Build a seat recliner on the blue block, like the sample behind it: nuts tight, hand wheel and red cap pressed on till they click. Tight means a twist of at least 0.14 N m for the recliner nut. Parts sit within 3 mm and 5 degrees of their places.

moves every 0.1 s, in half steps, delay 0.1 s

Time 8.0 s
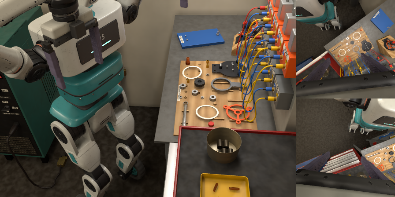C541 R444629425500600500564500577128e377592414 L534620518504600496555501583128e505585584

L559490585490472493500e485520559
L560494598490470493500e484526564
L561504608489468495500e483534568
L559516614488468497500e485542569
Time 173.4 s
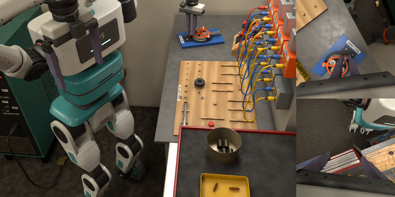C541 R444629424500600500564500577128e376591414 L545726639500600500410500543021e471653637

L500500500500386500500e503506499
L500500500500386500500
L500500500500388500500e498510499
L500500500500396500479
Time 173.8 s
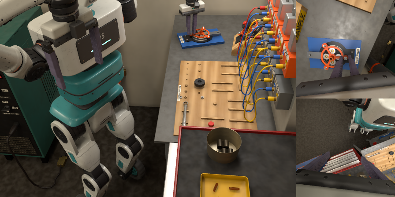C541 R444629425500600500564500577128e376591415 L545726639500600500414500449021e470655637

L500500500500434500500
hold
hold
hold
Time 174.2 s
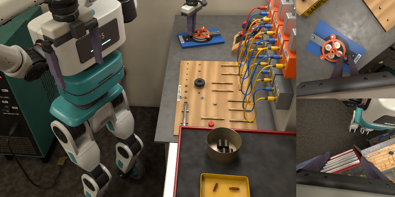C541 R444629425500600500564500577128e376591415 L545726639500600500433500426012e470655637

hold
L500500500500508500500
L500500500500548500500
L500500500500592500500e500498500
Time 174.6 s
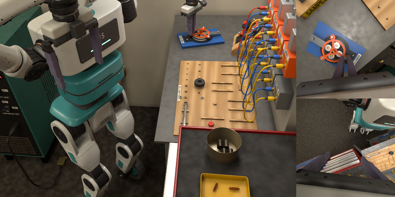C541 R444629425500600500564500577128e376591415 L545726639500600500427500432012e470655637

L500500500500610500500
L500500500500612500500
L500500500500612500500e504496501
L500500500500614500500
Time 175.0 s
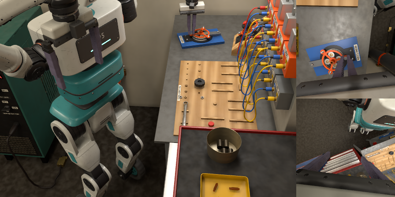C541 R444629424500600500564500577128e376591415 L545726639500600500402500518012e470654637

L500500500500614500500
L500500500500612500500e500498500
L500500500500612500500
L500500500500614500500
